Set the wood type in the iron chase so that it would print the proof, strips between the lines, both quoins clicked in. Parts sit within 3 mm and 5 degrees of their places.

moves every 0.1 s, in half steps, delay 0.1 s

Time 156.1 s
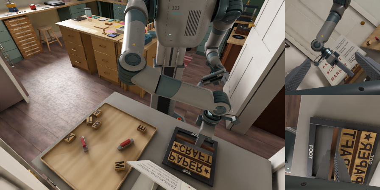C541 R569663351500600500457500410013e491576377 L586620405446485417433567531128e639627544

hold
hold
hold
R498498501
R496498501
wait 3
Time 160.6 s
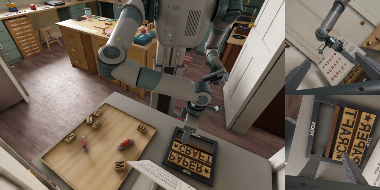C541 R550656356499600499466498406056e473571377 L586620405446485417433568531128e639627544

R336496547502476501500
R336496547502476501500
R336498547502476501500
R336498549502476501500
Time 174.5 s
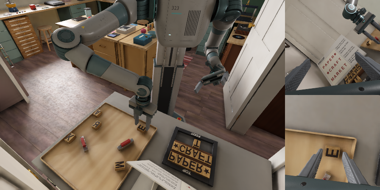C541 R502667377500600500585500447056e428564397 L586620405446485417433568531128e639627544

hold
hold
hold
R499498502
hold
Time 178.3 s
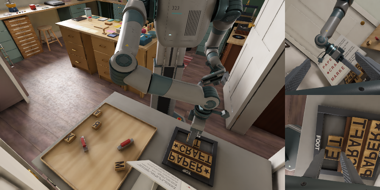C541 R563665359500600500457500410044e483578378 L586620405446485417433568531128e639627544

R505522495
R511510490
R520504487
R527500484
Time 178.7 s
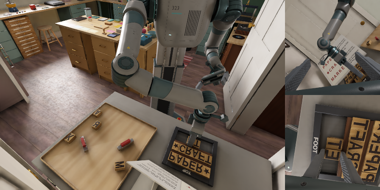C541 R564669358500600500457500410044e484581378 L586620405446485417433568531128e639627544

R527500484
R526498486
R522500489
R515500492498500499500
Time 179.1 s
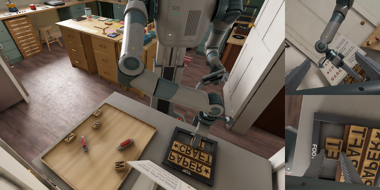C541 R569669355500600500457500410044e489581378 L586620405446485417433567531128e639627544

hold
hold
hold
hold
R498498499500500500510
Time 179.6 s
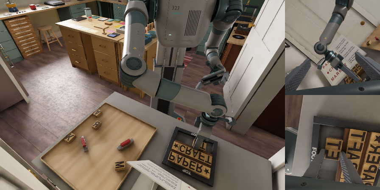C541 R570670355500600500457500410044e491581378 L586620405446485417433567531128e639627544

R496498501500500500505
hold
R496496501
R498492501
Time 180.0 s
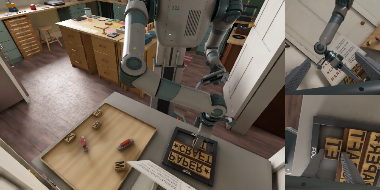C541 R570669355500600500457500409049e491581378 L586620405446485417433567531128e639627544

R498484501
R498476501
R495468503
R479456503
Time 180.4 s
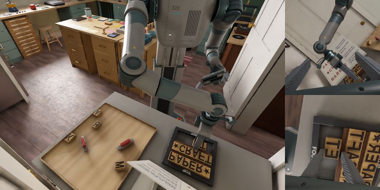C541 R570668354500600500457500410049e491580378 L586620405446485417433568531128e639627544

R455446505
R416446504500502500500
R382454508
R355468509
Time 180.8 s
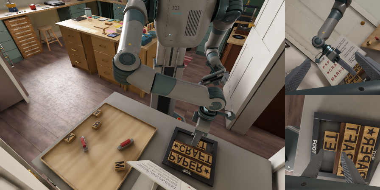C541 R564660355500600500457500410049e484575377 L586620404446485417433567531128e639627544

R340480511500502500500
R334490509
R332494509502504501500e356476551
R332498509e363472556
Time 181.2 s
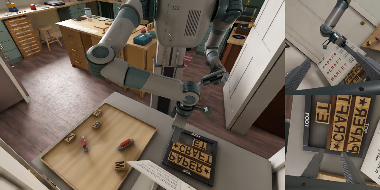C541 R540656355500600499456499410049e460572381 L586620405446485417433568531128e639627544

R332498509501504502500e369474564
R331498511e373478574
R331498511e379480580
R333498511500502500500e387476584
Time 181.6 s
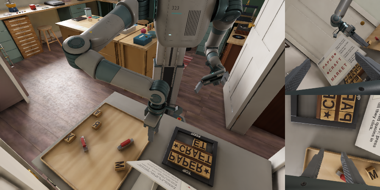C541 R512656356500600499455500411049e438568391 L586620405446485417433568531128e639627544

R334498509
R334498509500504500500
R332498509
R334498509
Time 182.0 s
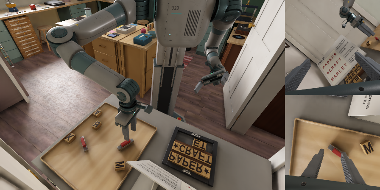C541 R485656357500600499454500411049e419564406 L586620405446485417433568531128e639627544

R334498509
R334502509499504502500
R334506509e449480575
R334514509
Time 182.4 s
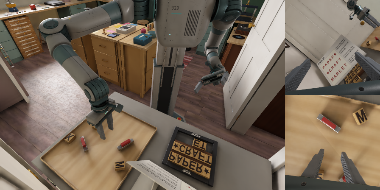C541 R457656358500600500452500412049e406561421 L586620405446485417433568531128e639627544

R334522509500502500500
R338528509500502500500
R348528509
R376524506499502502500
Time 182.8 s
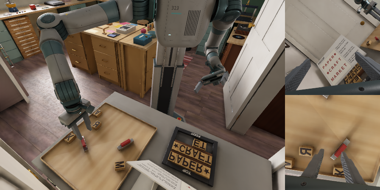C541 R430660359501600500451500413049e400559432 L586620405446485417433568531128e639627544

R409518507
R447508504499502502500
hold
hold
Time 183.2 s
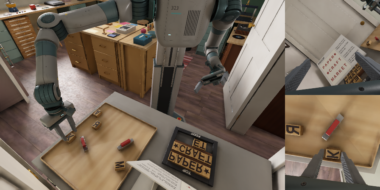C541 R412664360501600500450500413049e398560436 L586620405446485417433568531128e639627544

hold
hold
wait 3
R506496500
hold
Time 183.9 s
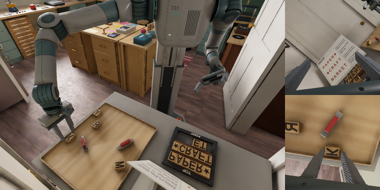C541 R411664360500600500450500414049e398560436 L586620405446485417433568531128e639627544

hold
hold
hold
R501504504500498500507
R500514506500496500500
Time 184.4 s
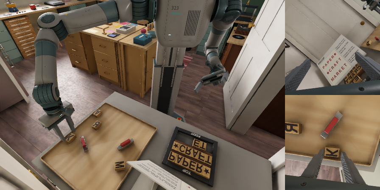C541 R412664360500600500450500414049e398560436 L586620405446485417433568531128e639627544

R500526506
R501534504
R501528502
R501516502
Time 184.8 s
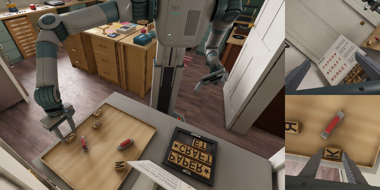C541 R412667360500600500451500413056e398561435 L586620405446485417433568531128e639627544

hold
hold
hold
R501496502499500502481
hold
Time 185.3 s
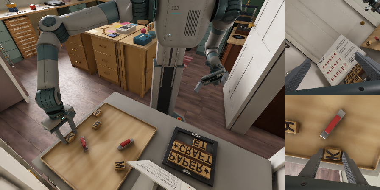C541 R412670360500600500451500413056e399562435 L586620405446485417433568531128e639627544

hold
hold
R504488501
R504470501
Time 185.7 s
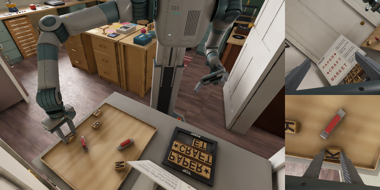C541 R411669360499600500451500413044e399562435 L586620405446485417433568531128e639627544

R514452502500500500490e494478507
R533438501e494474507
R566438501e497474497 Le502502499
R605442501500498500500
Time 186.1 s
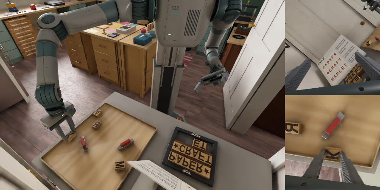C541 R413664360499600500451499413044e398560436 L586620405446485417433568531128e639627544

R641456500
R663470500
R672484498501498498500
R676494499501498498500e542514426
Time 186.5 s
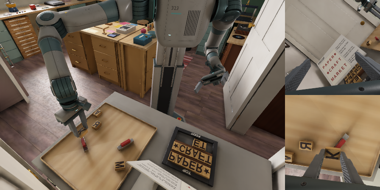C541 R433656360499600499452499412044e399558432 L586620405446485417433568531128e639628544

R678498500e554516415
R678498502500496500500
R678496502
R678496500
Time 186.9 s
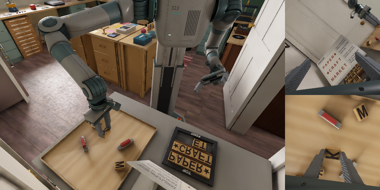C541 R461656360499600500453499412044e407560419 L586620404446485417433568531128e639627544

R678498500501498498500
R678498500501498498500e601524403
R678498502e611520403
R678498500
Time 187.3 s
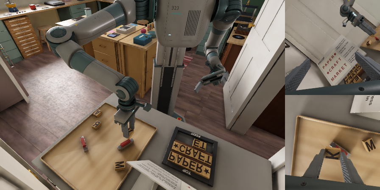C541 R490656360499600500454500411044e422565403 L586620404446485417433568531128e639627544

R678500500500498500500
R678504500498496499500
R676510499
R676516501
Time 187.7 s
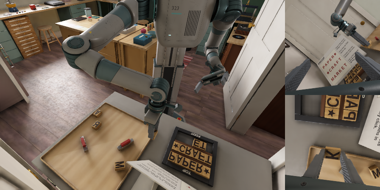C541 R519656359499600500455500411044e443569389 L586620404446485417433568531128e639627544

R672520500
R668524499499498498500e656528459
R647522500
R615518502
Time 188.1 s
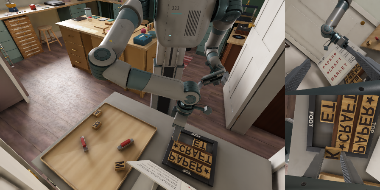C541 R548659359499600500456500410044e467575380 L586620404446485417433568531128e639627544

R576510502498498499500
R539504502
hold
hold
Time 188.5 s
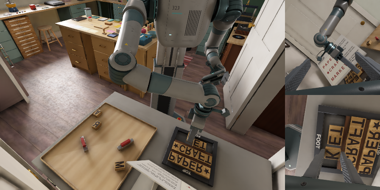C541 R563662359499600500457499410044e482577377 L586620405446485417433567531128e639627544

R499498502
hold
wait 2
R498498501
R495500503
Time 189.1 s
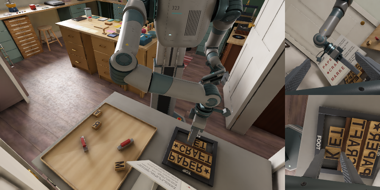C541 R564662359500600500457499410044e483577377 L586620405446485417433568531128e639627544

hold
hold
hold
hold
R499516502
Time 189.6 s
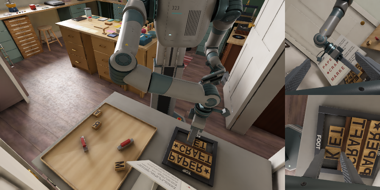C541 R563662360500600499457499410044e482577377 L586620405446485417433568531128e639627544

R498532499
R500540500
R500534500501500498500
R505520495
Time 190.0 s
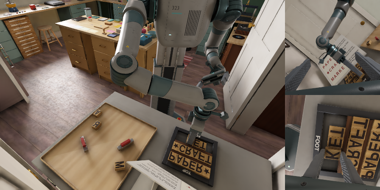C541 R563667359500600500457500410044e483579378 L586620405446485417433568531128e639627544

R511510490
R518502486
R526500486
R529500483
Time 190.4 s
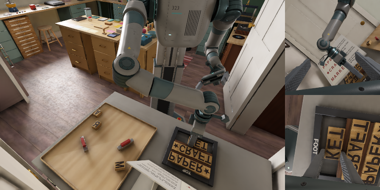C541 R565669358500600500457500410044e485581379 L586620405446485417433568531128e639627544

R531500485
R526500486
R519500491
hold
